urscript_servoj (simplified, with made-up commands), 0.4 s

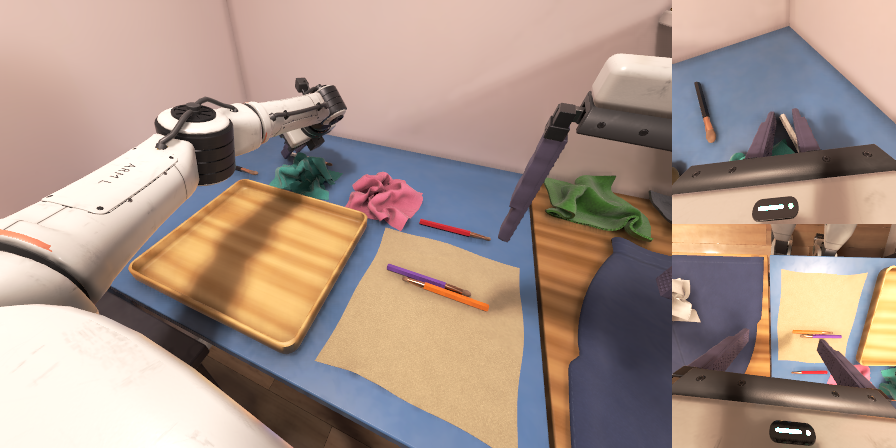R joints 121 21 -94 88 -62 98 -113, 435 -68 188, 0 0 -100, 0 100 0, 128. L joints 88 29 -99 34 51 -73 -89, 696 543 19, 26 68 -69, 96 -28 9, 31. Torso joints 202. Base. Head 32 42. Camera 141 44 397, 63 39 -67, 53 -85 0
right: servoj([2.1064, 0.3690, -1.6478, 1.5306, -1.0754, 1.7078, -1.9646])
right: rq_move(0)
left: servoj([1.5325, 0.4999, -1.7314, 0.5859, 0.8891, -1.2770, -1.5576])
left: rq_move(193)
set_torso([0.202])
set_base([0.000, 0.000, 0.0000])
set_head([0.5581, 0.7334])

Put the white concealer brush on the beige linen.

right: servoj([2.1064, 0.3685, -1.6477, 1.5296, -1.0753, 1.7082, -1.9649])
left: servoj([1.5317, 0.5021, -1.7323, 0.5899, 0.8895, -1.2773, -1.5553])
left: rq_move(209)
set_base([0.000, 0.000, -0.0005])
set_head([0.5609, 0.7332])
